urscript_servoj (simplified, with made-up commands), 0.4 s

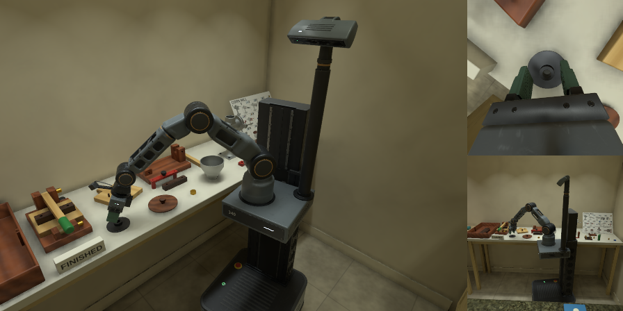R joints 43 43 90 -4 25 6, 483 -402 57, 26 -28 -92, -72 -69 0, 50. Torso joints 512. Base. Camera 948 452 745, -75 -49 -44, -55 83 2
servoj([0.7502, 0.7495, 1.5638, -0.0633, 0.4362, 0.1097])
rq_move(120)
set_torso([0.512])
set_base([0.000, 0.000, 0.0000])

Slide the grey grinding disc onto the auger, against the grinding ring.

servoj([0.7492, 0.8053, 1.5630, -0.0758, 0.3793, 0.1259])
set_base([0.000, 0.000, -0.0001])
